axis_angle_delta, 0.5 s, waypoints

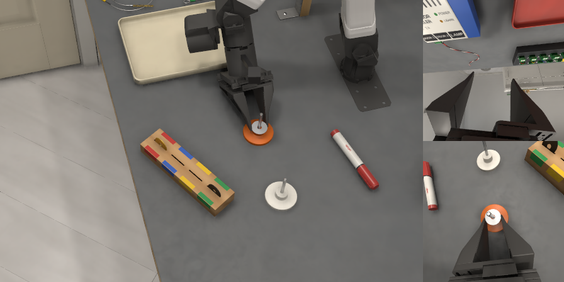R 302 -215 21, -2 63 -78, 100 3 -1, 29. L 305 296 122, 67 -3 -74, 25 95 18, 75. Camera 641 468 1106, -19 -51 -84, -96 28 4

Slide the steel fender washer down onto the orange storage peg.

right position: 0.0 0.0 -0.1; rotation: -0.93 -0.34 -0.17 0.3; gripper: 6.9
left position: 0.0 0.0 0.0
